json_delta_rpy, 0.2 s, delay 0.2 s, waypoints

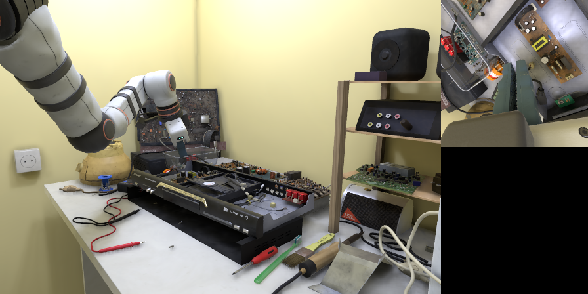R 559 -285 875, 37 -15 -92, -86 -43 -28, 5. Camera -353 -533 1070, 97 14 -19, 15 -99 0

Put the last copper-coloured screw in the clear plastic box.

{"arm": {"position": {"x": 43.6, "y": 10.5, "z": 5.0}, "rotation": {"roll": -15.8, "pitch": -0.4, "yaw": 38.1}, "grip": 0.00}}
